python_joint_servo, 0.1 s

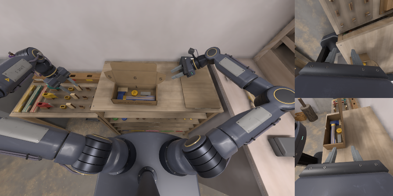R joints 52 58 72 86 -24 67 -72, 515 -154 180, -1 79 -62, 100 -4 -6, 46. L joints 73 36 61 81 143 -83 -127, 411 461 159, -5 -25 -97, 90 -44 7, 47. Torso joints 576. Base. Head 1 60. Camera 40 2 693, 50 1 -86, 2 -100 0
right.servo_j([0.902, 1.015, 1.262, 1.492, -0.426, 1.163, -1.248])
right.gripper.move(0.046)
left.servo_j([1.274, 0.621, 1.070, 1.415, 2.491, -1.448, -2.217])
left.gripper.move(0.047)
torso.move(0.576)
base.move(0.000, 0.000, 0.000)
head.move(0.016, 1.043)

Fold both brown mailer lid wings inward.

left.servo_j([1.252, 0.625, 1.064, 1.407, 2.490, -1.454, -2.195])
